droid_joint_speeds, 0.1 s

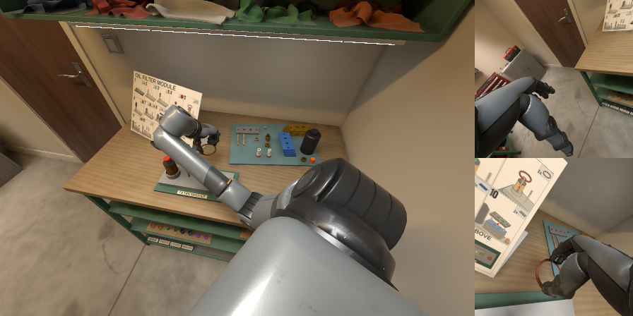R joints 21 9 -2 97 -29 -114 78, 539 -361 122, 1 0 -100, 7 -100 0, 48, tips 16 15 124, 26 77 125, 6 82 125, -13 42 57. L joints 20 47 -7 128 39 -97 36, 542 272 254, 0 0 -100, -100 0 0, 96, tips 17 13 122, 29 -106 123, 6 -107 125, -18 -107 121. Torso joints 731. Base. Head -48 48. Camera 103 -59 624, 45 -50 -74, -74 -67 0

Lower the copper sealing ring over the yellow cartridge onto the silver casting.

[0.42, -0.64, 0.09, -0.34, -0.66, -0.07, -0.10, 0.66, 0.000, 0.000, 0.000, 0.000, 0.000, 0.000, 0.000, 0.000, 0.000, 0.000, 0.000, 0.000, -0.03, 0.00, 0.00, 0.00, -0.01, 0.02, -0.01, 0.00, 0.000, 0.000, 0.000, 0.000, 0.000, 0.000, 0.000, 0.000, 0.000, 0.000, 0.000, 0.000, 0.008, 0.000, 0.000, 0.00, 0.00, 0.00]
